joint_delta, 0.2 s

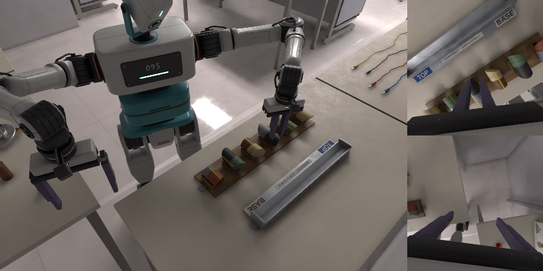R joints 119 41 -103 79 -70 101 -143, 513 -270 259, 0 0 -100, 0 -100 0, 128. L joints 118 77 -116 115 -83 89 30, 384 377 112, 0 -1 -100, -10 -99 1, 23. Torso joints 364. Base. Camera 985 -110 874, -66 22 -72, 34 94 -3

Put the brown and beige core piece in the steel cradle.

R500499500500500500500500 L500501500500500500499477 B500500500
